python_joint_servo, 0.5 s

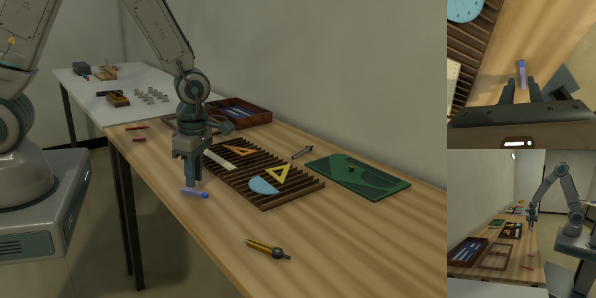R joints -4 23 -1 129 1 28 36, 436 18 43, -1 0 -100, -56 -83 1, 25. Torso joints 433. Base. Camera 366 -692 437, 18 90 -41, 98 -19 0
arm.servo_j([-0.069, 0.400, -0.023, 2.259, 0.013, 0.493, 0.632])
arm.gripper.move(0.025)
torso.move(0.433)
base.move(0.000, 0.000, 0.000)

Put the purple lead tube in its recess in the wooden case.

arm.servo_j([-0.066, 0.439, -0.024, 2.270, 0.017, 0.443, 0.632])
arm.gripper.move(0.022)
